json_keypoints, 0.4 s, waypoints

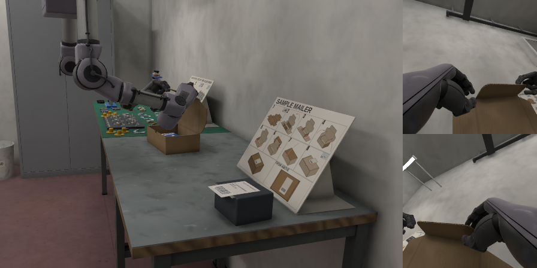R 439 -86 244, 59 78 -22, 34 0 94, 21, tips 15 29 124, 22 65 125, 5 67 125, -11 40 66, -27 38 59. L 431 150 224, 56 -80 -23, -41 -2 -91, 10, tips 15 -38 122, 22 -60 124, 5 -66 124, -11 -41 62, -27 -38 56. Base. Camera -159 -1442 420, 43 87 -23, 90 -44 3
{"right": {"points": [368.3, -179.2, 270.0, 431.9, -85.8, 224.4, 446.1, -85.7, 263.4], "thumb": [15.4, 29.4, 123.9], "index": [22.1, 65.1, 125.4], "middle": [5.0, 66.7, 125.3], "ring": [-11.3, 40.0, 65.9], "little": [-27.1, 37.9, 59.0]}, "left": {"points": [363.6, 245.1, 251.9, 424.6, 149.4, 210.2, 436.9, 150.0, 237.9], "thumb": [15.5, -37.9, 121.8], "index": [21.7, -60.1, 123.6], "middle": [5.0, -66.1, 123.6], "ring": [-11.5, -41.1, 61.5], "little": [-27.2, -37.9, 55.9]}, "base": [0.0, 0.0, 0.000]}

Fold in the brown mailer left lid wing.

{"right": {"points": [369.0, -179.2, 271.3, 432.6, -85.9, 225.1, 447.3, -85.9, 265.8], "thumb": [15.4, 27.8, 124.1], "index": [21.9, 65.7, 125.5], "middle": [5.0, 66.5, 125.3], "ring": [-11.4, 40.1, 66.4], "little": [-27.2, 38.0, 59.3]}, "left": {"points": [404.1, 311.5, 241.3, 429.7, 201.8, 194.7, 462.0, 205.7, 223.3], "thumb": [14.5, -28.0, 124.1], "index": [21.8, -66.8, 125.3], "middle": [5.0, -65.6, 125.0], "ring": [-11.4, -40.5, 66.3], "little": [-27.2, -38.0, 59.3]}, "base": [0.0, -0.2, 0.000]}
